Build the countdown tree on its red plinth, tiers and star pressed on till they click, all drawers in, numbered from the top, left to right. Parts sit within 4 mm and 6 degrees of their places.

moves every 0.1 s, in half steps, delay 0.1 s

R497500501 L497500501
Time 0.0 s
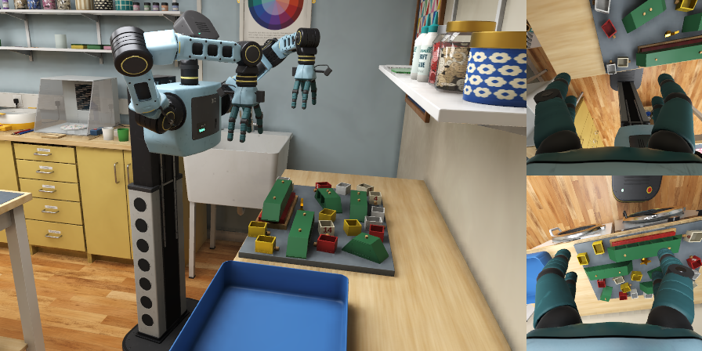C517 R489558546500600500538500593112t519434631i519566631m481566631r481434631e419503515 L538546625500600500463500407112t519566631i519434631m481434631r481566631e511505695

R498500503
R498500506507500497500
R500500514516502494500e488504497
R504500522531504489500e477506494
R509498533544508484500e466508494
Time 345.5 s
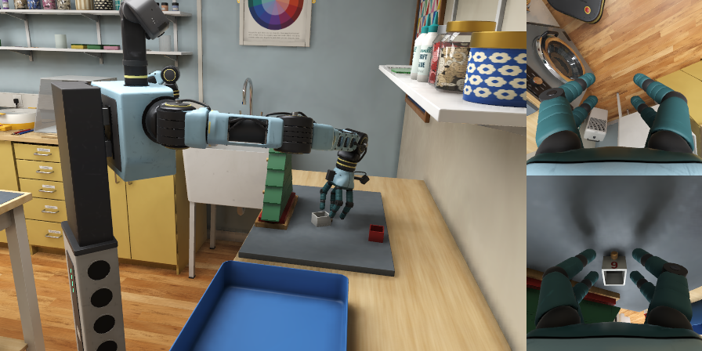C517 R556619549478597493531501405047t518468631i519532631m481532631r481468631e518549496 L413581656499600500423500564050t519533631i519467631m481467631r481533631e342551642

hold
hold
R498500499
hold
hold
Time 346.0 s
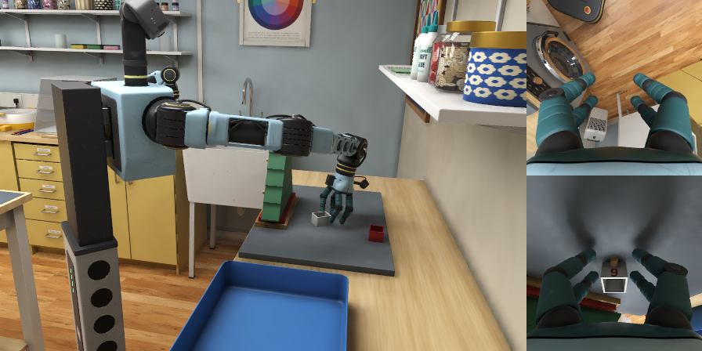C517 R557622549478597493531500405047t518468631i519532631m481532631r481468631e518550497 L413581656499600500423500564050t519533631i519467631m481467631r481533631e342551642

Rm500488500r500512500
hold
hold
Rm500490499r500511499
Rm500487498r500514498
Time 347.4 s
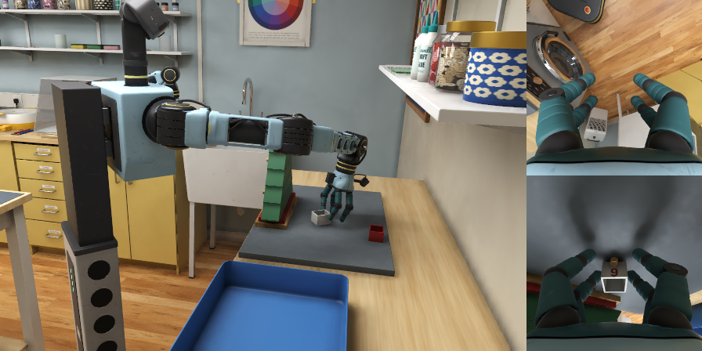C517 R556619549478597493531500405047t518468631i519532631m481526633r481474633e518549496 L413581656499600500423500564050t519533631i519467631m481467631r481533631e342551642

R452408463501462498500
R425406443501442498500
R402406430500426500500
R385410423500412500500
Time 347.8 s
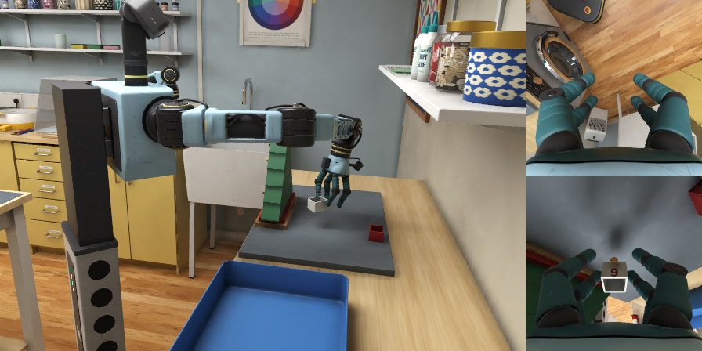C517 R550605544481598490547500412047t518468631i519532631m481526633r481474633e519542486 L413581656499600500423500564050t519533631i519467631m481467631r481533631e342551642

R374414426499404502500e473466400
R366420434499398502500e472470416
R358428446498394503500
R353438464495390504500
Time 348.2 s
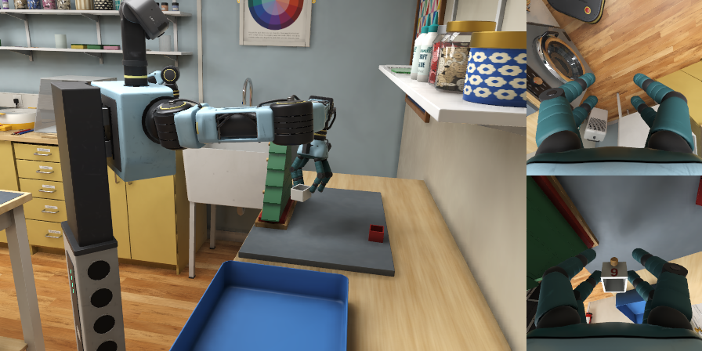C517 R532591533490598484584499445047t518468631i519532631m481526633r481474633e515536468 L413581655499600500423500564050t519533631i519467631m481467631r481533631e342551642

R351450485492388504500
R355466509489386502500
R360480529487384501500e519466573
R371494549486384500500e523462609
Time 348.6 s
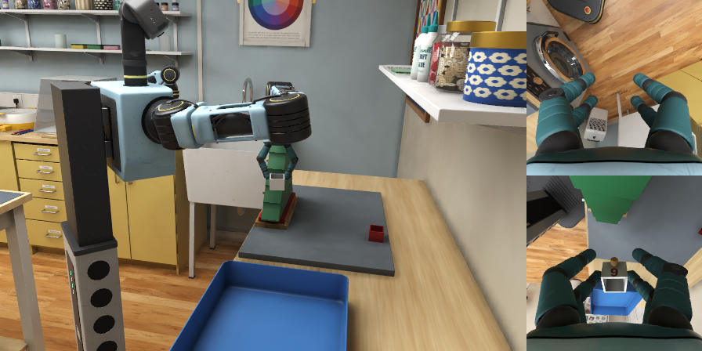C517 R509582529502598478600499504047t518468631i519532631m481526633r481474633e513533465 L413581655499600500423500564050t519533631i519467631m481467631r481533631e342551642

R383506566485384497500e517448636
R400518582486384493500e508450654
R416530593487386491500e496464661
R438538600489386488500e488486651
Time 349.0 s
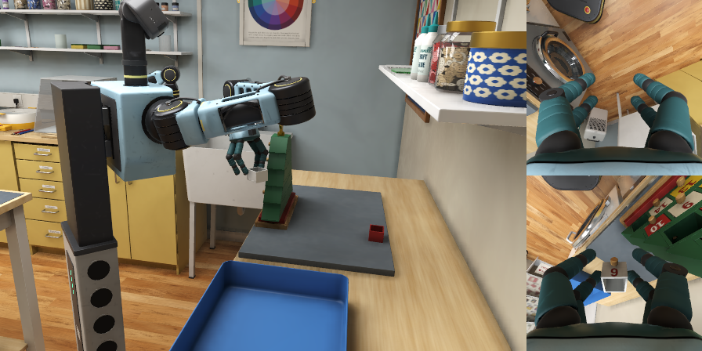C517 R490582539520595477578499563047t518468631i519532631m481526633r481474633e516525485 L413581656499600500423500564050t519533631i519467631m481467631r481533631e342551642

R458542599492390487500e482498628
R482538589496404488500
R500532568498422489500
R513522545500446493500
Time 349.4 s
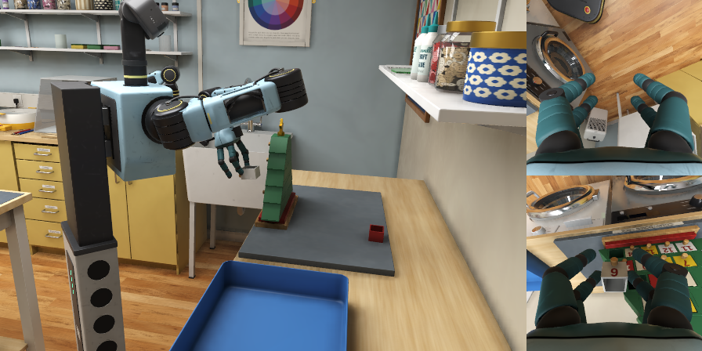C517 R483589555538592488529501596047t518468631i519532631m481526633r481474633e514523506 L413581656499600500423500564050t519533631i519467631m481467631r481533631e342551642

R517512521501468496500
R513506509
hold
R503500499503498499500
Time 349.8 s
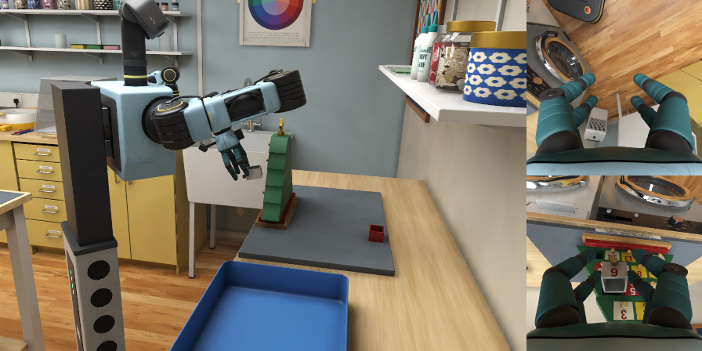C517 R485591561542591497505501600047t518468631i519532631m481526633r481474633e514524509 L413581656499600500423500564050t519533631i519467631m481467631r481533631e342551642

hold
hold
hold
hold
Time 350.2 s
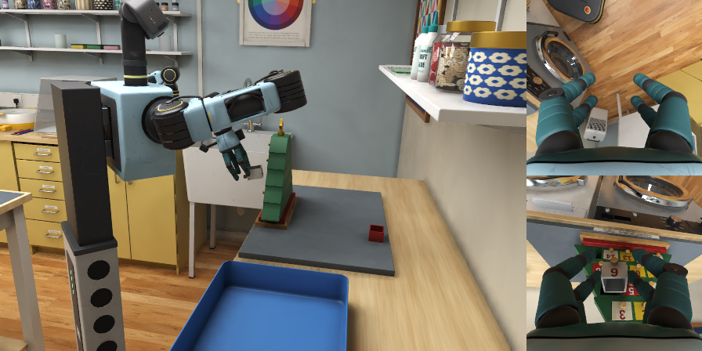C517 R486591561542591498504500600047t518468631i519532631m481526633r481474633e514524508 L413581656500600500423500564050t519533631i519467631m481467631r481533631e342551642

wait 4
R499500494
hold
hold
hold
R499500497
hold
hold
R504500493499502497500
R509502489498502496500
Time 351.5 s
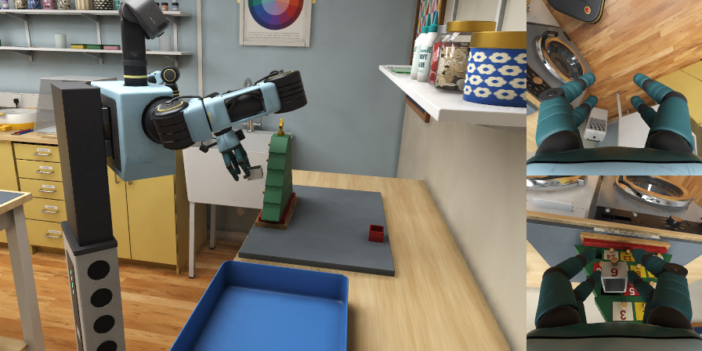C517 R486592561542591498504500600047t518468631i519532631m481526633r481474633e514525508 L413581656499600500423500564050t519533631i519467631m481467631r481533631e342551642

R515502488496502495500
R518500491
R519498493
R516498494501500498500
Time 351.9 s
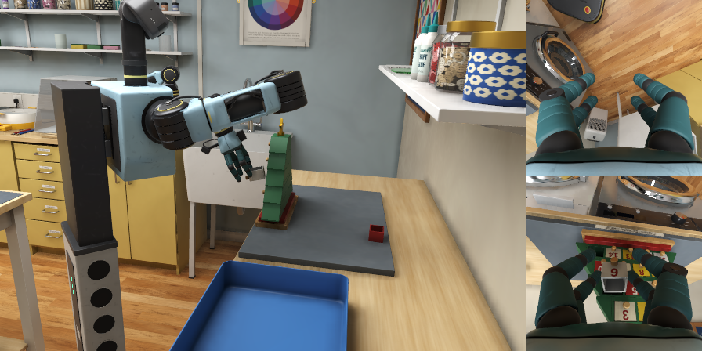C517 R488592560544590497505501600047t518468631i519532631m481526633r481474633e514525507 L413581656500600500423500564050t519533631i519467631m481467631r481533631e342551642

R510502492
R505506489
R506504492501502503500
R508498496500506507500
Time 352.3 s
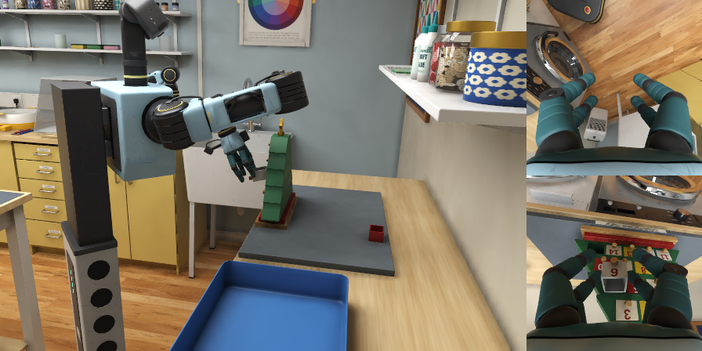C517 R490592559545589497505501600047t518468631i519532631m481526633r481474633e515525505 L413581656499600500423500564050t519533631i519467631m481467631r481533631e342551642

R514490500502512516500
R521486504502518523500
R527484503505520525500
R531486504503520524500
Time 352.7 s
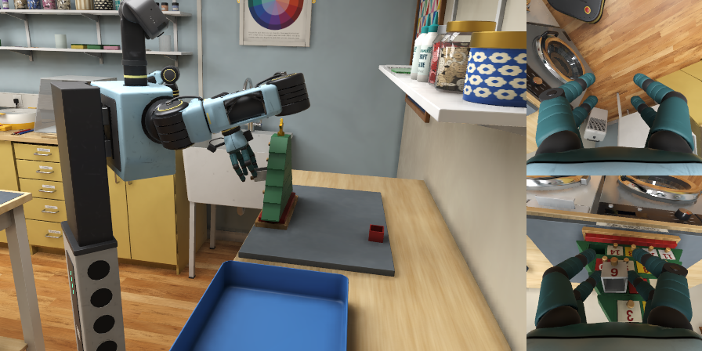C517 R492591559538592495511501599047t518468631i519532631m481526633r481475633e516526502 L413581656500600500423500564050t519533631i519467631m481467631r481533631e342551642

R532488499504516519500
R531490497503512514500
R522494496503508509500
hold
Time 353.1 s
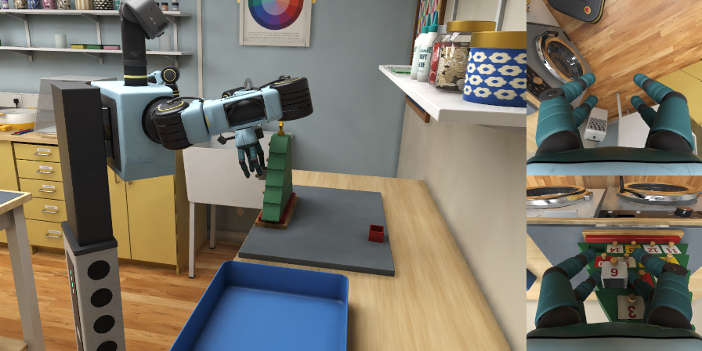C517 R496590560526596493520501598047t518468631i519532631m481526633r481474633e517527496 L413581656500600500423500564050t519533631i519467631m481467631r481533631e342551642

hold
hold
hold
Rm500493499r500507499
Rm500501500r500501500
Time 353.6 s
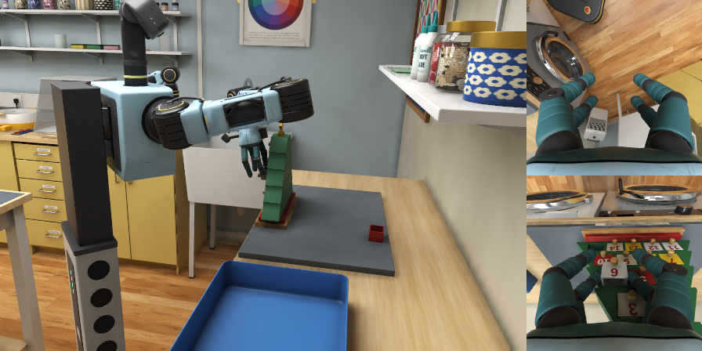C517 R498589560524597494522501598047t518468631i519532631m481526633r481474633e517528494 L413581656500600500423500564050t519533631i519467631m481467631r481533631e342551642

Rt500498500i500502500m500502500r500498500
Rt500495500i500505500m500504500r500496500
Rt500497500i500503500m500503499r500496499
Rt500501500i500501500
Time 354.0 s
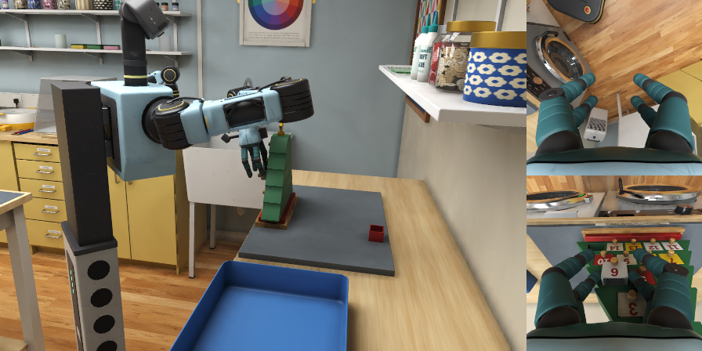C517 R498589560524597494522501598052t518466631i519534631m481529633r481472633e517528494 L413581656499600500423500564050t519533631i519467631m481467631r481533631e342551642

Rt500502500i500499500m500506499r500492499
Rm500504499r500495499
R494500498r500497499
R483500501i500499500r500500499
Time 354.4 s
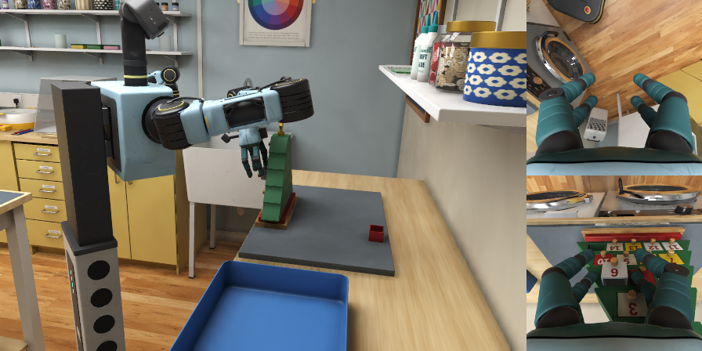C517 R498589560524597494522501598051t518467631i519534631m481533632r481466632e517528494 L413581656499600500423500564050t519533631i519467631m481467631r481533631e342551642

R468502501r500501499
R455504499m500499500
R450512488499500497500
R457522471501498496500e497496508
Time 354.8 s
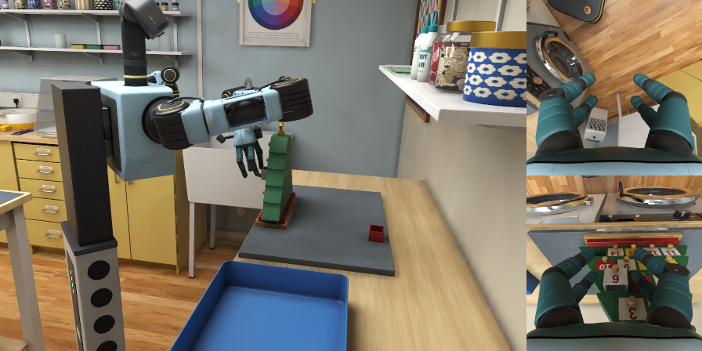C517 R493590560524597494522501598051t518467631i519534631m481534632r481467631e517528497 L413581656499600500423500564050t519533631i519467631m481467631r481533631e342551642

R473526458499498494500e501500491
R491524456
R508516462
R522508474
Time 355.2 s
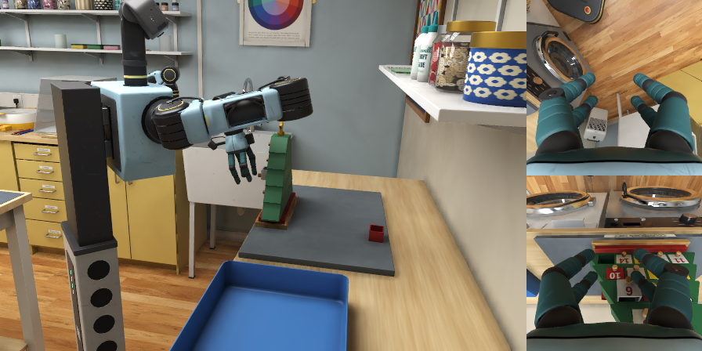C517 R489594554527596494521500598051t518467631i519534631m481533632r481467631e517528496 L413581656500600500423500564050t519533631i519467631m481467631r481533631e342551642

R530502484
R528498490
R522498493
R516498494
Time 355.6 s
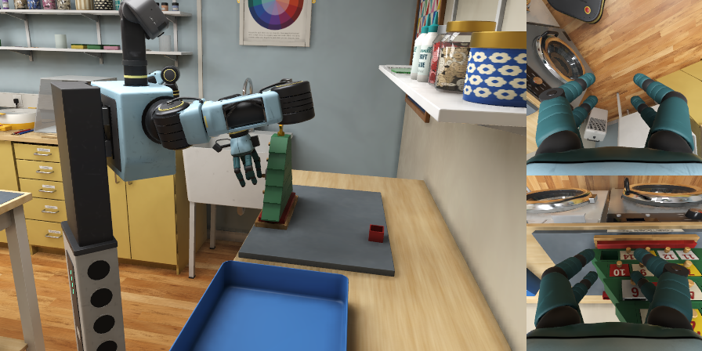C517 R493594552527596493521501598051t518467631i519534631m481533632r481467631e517529491 L413581656499600500423500564050t519533631i519467631m481467631r481533631e342551642

hold
hold
hold
hold
hold
